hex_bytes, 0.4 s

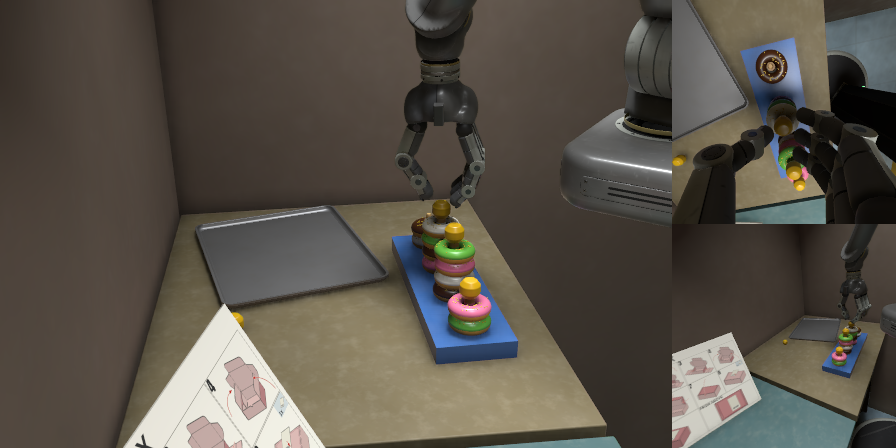R 156 452 1157, 3 100 0, 98 -3 -17, 26, tips 0 -26 176, 30 24 178, 0 24 178, -30 24 178. Camera 629, -1 40 91, 100 3 0

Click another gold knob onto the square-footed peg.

7FE7FD85B800800800D0A800800800800800800800800800800800800
